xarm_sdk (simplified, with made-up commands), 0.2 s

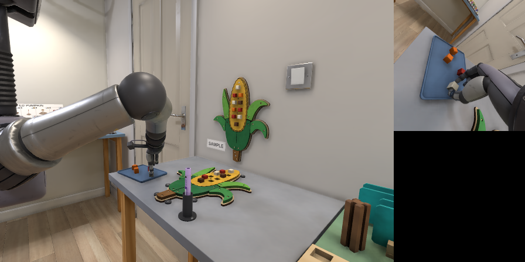R 454 7 27, 0 0 -100, 40 92 0, 11, tips 13 22 104, 13 57 106, 5 36 62, -9 34 55. Base. Camera 99 -676 286, 65 75 -13, 76 -65 2
arm.set_servo_cartesian([454.2, 6.5, 27.3, 179.9, 0.2, 156.3])
arm.set_gripper_position(121)
arm.move_thumb(12.9, 22.4, 104.1)
arm.move_index(12.7, 56.8, 105.6)
arm.move_middle(5.3, 36.2, 61.9)
arm.move_ring(-8.8, 33.9, 55.0)
base.move(0.0, 0.0, 0.0)

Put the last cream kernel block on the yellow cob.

arm.set_servo_cartesian([454.2, 6.4, 27.5, 179.9, 0.2, 156.3])
arm.set_gripper_position(69)
arm.move_thumb(12.8, 26.4, 104.1)
arm.move_index(13.7, 50.8, 105.6)
arm.move_middle(5.3, 36.3, 62.2)
arm.move_ring(-8.8, 34.0, 54.5)
